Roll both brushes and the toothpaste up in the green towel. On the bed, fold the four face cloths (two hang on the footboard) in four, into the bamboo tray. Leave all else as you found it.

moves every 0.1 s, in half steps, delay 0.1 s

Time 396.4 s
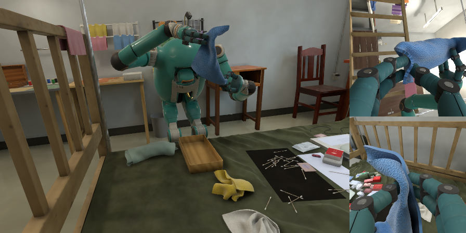C518 R531491462561528425422501437004t500487646i512508648m488509648e429506513 L555531478427474437520404518000t500508647i512493648m488492648e604571585

R491534481 L533490493519506479500
R493536481 L531490491519508477500
R493536481500500502500 L529494492519508475500
R493540481 L527492492517510477500
R493542483 L527492490515510476500
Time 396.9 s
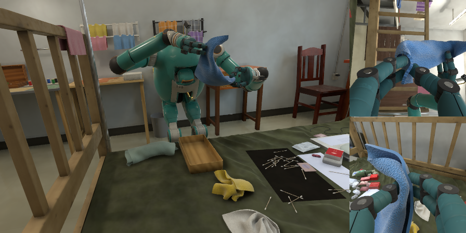C518 R530499457560528425422500437004t500487646i512508648m488509648e427510514 L562529477420498439501400501000t500508647i512493648m488492648e618558582

R493546483502500500500e491518505 L525494490515510476500
R493548481502500502500 L523494491515510476500
R491550481 L521494491515510476500
R493552483 L519494489515510476500
R493556483502500500500 L517496489517510475500
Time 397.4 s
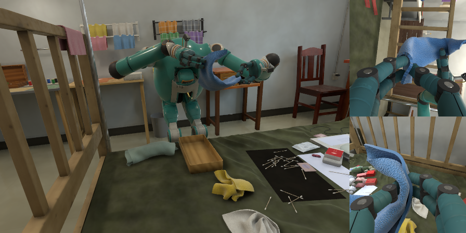C518 R528512453560530426422500437004t500487646i512508648m488509648e424516516 L568529474418524449479403489000t500508647i512492648m488491648e626543574

R493558483502500502500e497522507 L517494489517510475500
R494554485e497518507 L515494490513510478500
R494550487 L513496492511508480500
R497540490 L507498495510506484500
R497526494 L503498495506504489500
